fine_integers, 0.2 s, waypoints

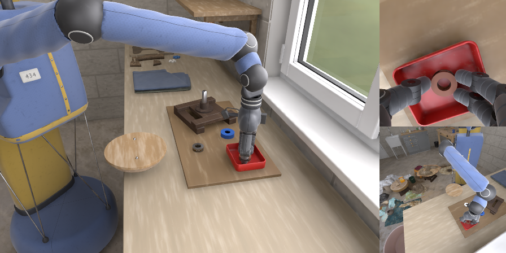R 944 144 799, 0 0 -100, -30 95 0, 34, tips 0 -29 176, 15 27 177, -15 28 177. Base. Camera 1194 -609 1362, -45 73 -51, 85 52 -1
94421,14350,79902,-4821,31037,-19,3412,0,-2911,17585,1517,2736,17744,-1517,2767,17745,0,0,0

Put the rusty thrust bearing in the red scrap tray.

94266,14397,81867,-4684,31037,109,4570,0,-3711,17585,1517,3536,17744,-1517,3567,17745,9,3,9
